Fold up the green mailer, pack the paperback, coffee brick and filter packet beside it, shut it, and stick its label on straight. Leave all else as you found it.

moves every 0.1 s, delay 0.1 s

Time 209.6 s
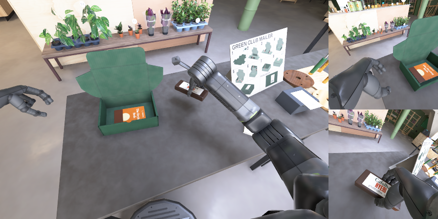C550 R537615379486599509548499588053t515511625i521580626m504579625r487577622l472576609e589596305 L398599338550586510521499402046t515484624i524423625m507423625r490459567l478461559e368558231 E490548

R449496467498478497500e485503505
R444496470498479497500e476503509
R442495471499479497500e471502510
R441497474499481497500e466500511
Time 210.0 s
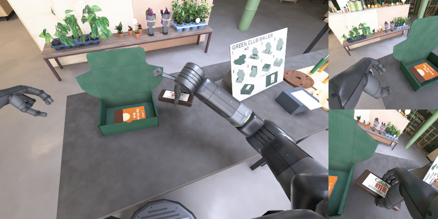C550 R520614367488599504523499597053t515511625i521580626m504579625r487577622l472576609e585597306 L399599338550586510521499402046t515484624i524423625m507423625r490459567l478461559e368558231 E490548

R439497477500482496500
R438497483500483496500
R438497487501484495500
R436498489501485495500
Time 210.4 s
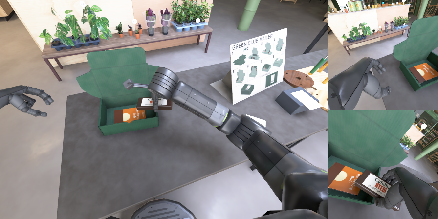C550 R494614358494600501496499600053t515511625i521580626m504579625r487577622l472576609e570597310 L399599338550586510521499402046t515484624i524423625m507423625r490459567l478461559e368558231 E490548

R436500492502487495500e449488509
R441505504501490497500e451486506
R449508515501494499500e455485503
R469506514
